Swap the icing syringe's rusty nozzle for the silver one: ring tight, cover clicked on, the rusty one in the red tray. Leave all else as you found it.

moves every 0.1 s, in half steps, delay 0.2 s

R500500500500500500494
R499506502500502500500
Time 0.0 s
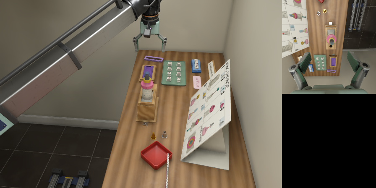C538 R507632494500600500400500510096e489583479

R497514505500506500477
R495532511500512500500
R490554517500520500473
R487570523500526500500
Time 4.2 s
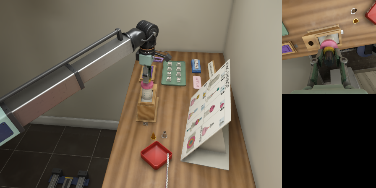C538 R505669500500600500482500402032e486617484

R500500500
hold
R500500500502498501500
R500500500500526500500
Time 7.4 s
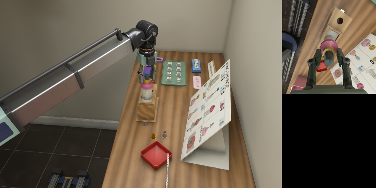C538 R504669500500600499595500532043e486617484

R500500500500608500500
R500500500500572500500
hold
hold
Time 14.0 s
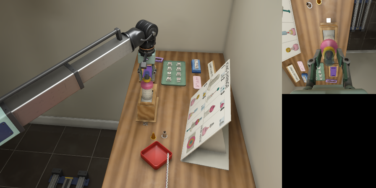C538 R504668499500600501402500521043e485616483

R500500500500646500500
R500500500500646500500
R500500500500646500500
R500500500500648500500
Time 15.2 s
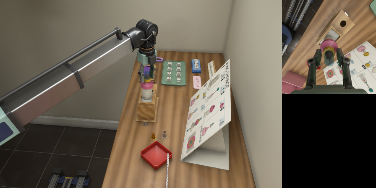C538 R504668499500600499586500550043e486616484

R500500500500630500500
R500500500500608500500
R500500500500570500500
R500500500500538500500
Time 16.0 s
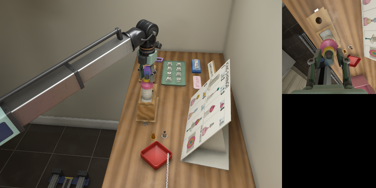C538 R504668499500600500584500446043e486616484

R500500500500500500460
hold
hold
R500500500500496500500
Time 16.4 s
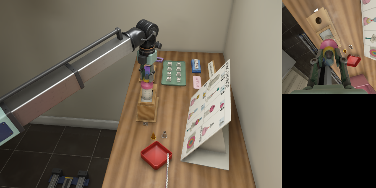C538 R504668499500600500584500446032e486616484

R500500500500474500500
R500500500500444500500
R500500500500408500500
R500500500500380500500
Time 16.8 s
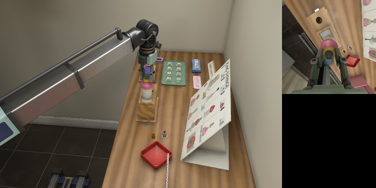C538 R504668499500600500587500451032e486616484

R500500500500364500500
R500500500500356500500
R500500500500354500500
R500500500500354500500
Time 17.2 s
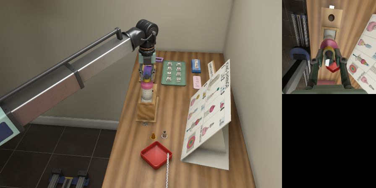C538 R504668499500600499600500502032e486616484

R500500500500354500500
R500500500500352500500
R500500500500352500500
R500500500500352500500
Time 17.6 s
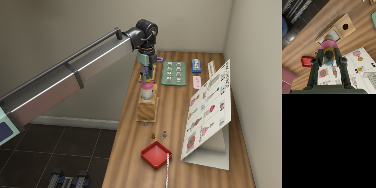C538 R504668499500600500561500579032e486616484

R500500500500352500500
R500500500500352500500
R500500500500352500500
R500500500500354500500
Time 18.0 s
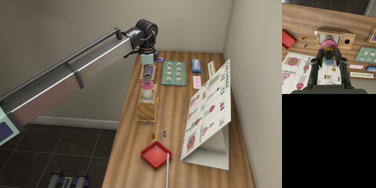C538 R504668500501600500485500599032e485616484

R500500500500354500500
R500500500500354500500
R500500500500352500500
R500500500500352500500
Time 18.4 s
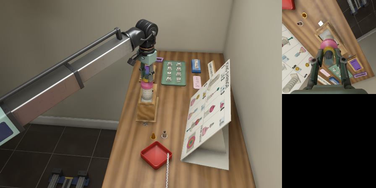C538 R504668500500600500425500566032e485616483

R500500500500352500500
R500500500500352500500
R500500500500352500500
R500500500500354500500
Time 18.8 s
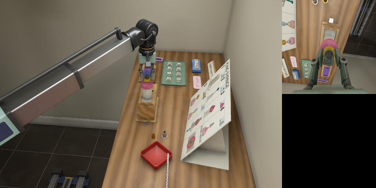C538 R504668500500600501402500482032e486616483

R500500500500354500500
R500500500500354500500
R500500500500352500500
R500500500500356500500
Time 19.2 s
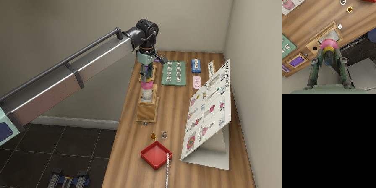C538 R504668500500600500445500417032e486616483

R500500500500370500500
R500498500500392500500
R500490500500428500500
R500478500
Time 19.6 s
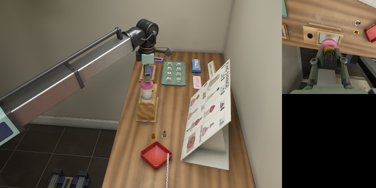C538 R504668499499600500510500400032e486615484

R500458500
R500444500
R500442500
R500450500
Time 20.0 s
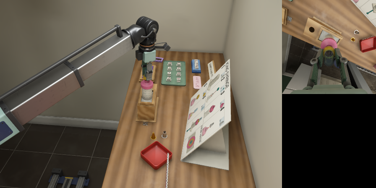C538 R504665500499600500540500408032e486613484

R500470500
R500484500
hold
hold
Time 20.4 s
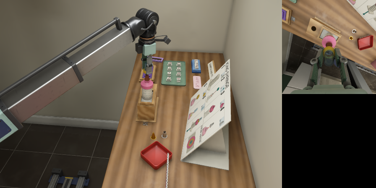C538 R504657500499600500540500408032e486606484

hold
R512500497
R528502493
R556510485500502500500
R579522478
R594544474500504500500
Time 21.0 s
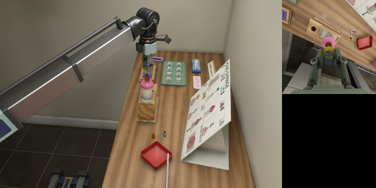C538 R505656499499600500540500408032e487605484

R599568474500506500500
R586596477501506498500
R569616482501506498500
R546628487501506498500
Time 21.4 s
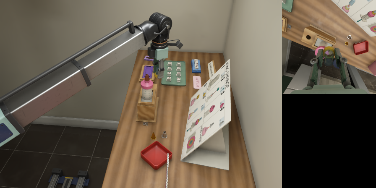C538 R519662496499600500538500408032e500610481

R531636490
R523640493500506500500
R520640494
R518640495500504500500
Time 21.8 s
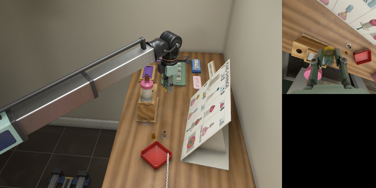C538 R528678493500600500535500406032e508627479

R513636495500504500500
R508620497
R505600498
R503572499
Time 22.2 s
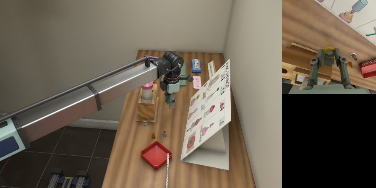C538 R531703492499600500533500406032e511647478

R500550500500500500512
R500526500
hold
hold
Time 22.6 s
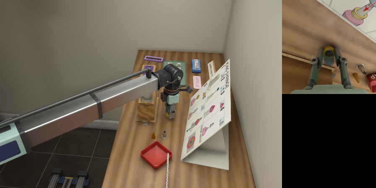C538 R532716492499600500532500405032e512659478

hold
hold
R500486500
R500468500
R500438500
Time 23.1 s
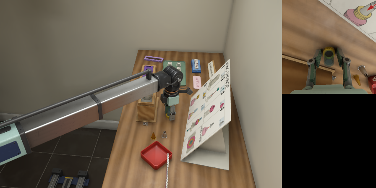C538 R532718492499600500532500405044e512661478

R498410499500502500500
R493384501
R483368503500504500500
R472358509500504500500
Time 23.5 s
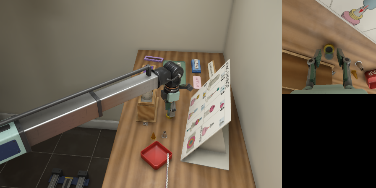C538 R532711492499600500532500405044e512654478

R462356511500506500500
R456356513500506500500
R451358514500506500500
R444362515500506500500
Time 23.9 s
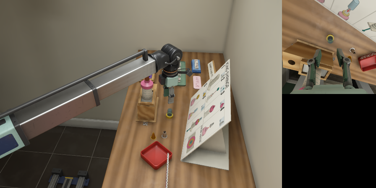C538 R528689493500600500530500405044e508635478

R434370517500506500500
R419392521500506500500
R408418525
R416452524500504500500
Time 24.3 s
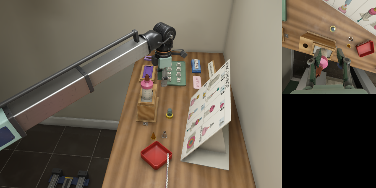C538 R520667495500600500527500404044e500615480

R434478517
R462494511
R482500505499502502500
hold
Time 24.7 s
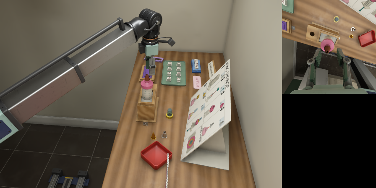C538 R507657499500600500524500403044e488606483

hold
R499500502500500500500
hold
R500506500
